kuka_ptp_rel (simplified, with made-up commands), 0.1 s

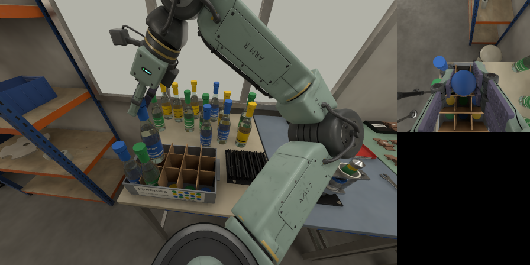R joints 47 106 -42 113 -48 88 -3, 520 196 331, 1 57 -82, 100 -1 0, 30. Torso joints 611. Base. Head 6 42. Camera 239 9 507, 74 8 -67, 11 -99 0

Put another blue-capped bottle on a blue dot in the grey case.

PTP_REL {A1 0.25, A2 -0.73, A3 -0.49, A4 1.16, A5 -0.53, A6 -0.58, A7 0.09}
GRIP(0.0)
